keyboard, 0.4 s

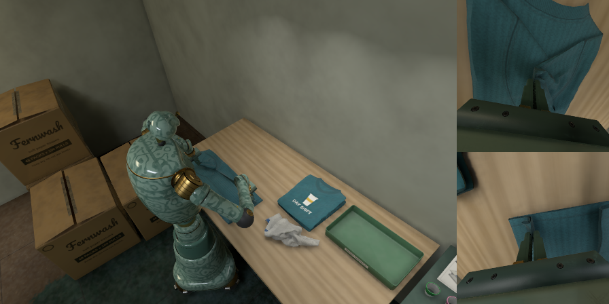R -55 1389 1076, 20 97 15, -79 25 -56, 5. L -418 1367 1419, 19 97 14, 79 -24 56, 3. Base. Camera 1428, -10 67 74, 99 14 0

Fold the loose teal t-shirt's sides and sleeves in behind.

R> a7 f7 s5 k2 j3 L> a19 f20 s13 k2 j3 z2
